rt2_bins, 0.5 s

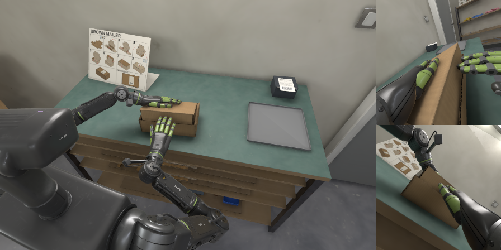R 458 -21 838, 65 13 -75, 73 15 67, 26, tips 56 104 74, 27 143 97, 7 147 108, -18 144 97, -40 123 85. L 580 27 859, -5 -46 -88, -68 66 -31, 30, tips 58 -103 74, 27 -143 97, 5 -153 103, -18 -145 98, -40 -123 85. Base. Camera -40 -347 1564, 63 25 -73, 35 -94 -2

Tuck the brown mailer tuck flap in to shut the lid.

0 124 127 126 127 132 128 181 128 128 128 128 128 128 127 134 123 128 128 128 128 128 128 130 129 124 132 113 128 176 126 127 128 128 128 128 128 127 127 128 128 128 128 128 128 128 128 128
